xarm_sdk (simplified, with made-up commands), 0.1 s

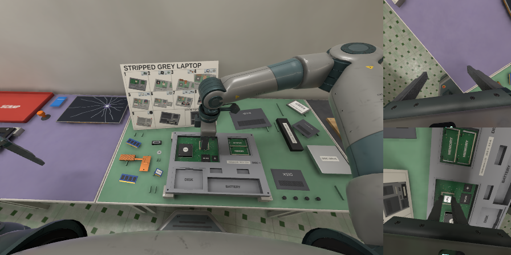R 445 -40 51, -2 2 -100, -100 1 2, 26. L 253 551 125, 0 0 -100, 87 -50 0, 128. Base. Camera 129 4 558, 62 2 -78, 3 -100 0
right.set_servo_cartesian([445.5, -39.7, 51.5, 178.8, 1.3, -90.7])
right.set_gripper_position(175)
left.set_servo_cartesian([252.9, 550.8, 124.7, 179.9, 0.1, 59.9])
left.set_gripper_position(850)
base.move(0.0, 0.0, 0.0)

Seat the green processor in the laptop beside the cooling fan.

right.set_servo_cartesian([445.5, -39.9, 67.8, 178.7, 1.4, -90.6])
right.set_gripper_position(236)
left.set_servo_cartesian([252.8, 550.7, 124.8, 179.9, 0.0, 59.9])
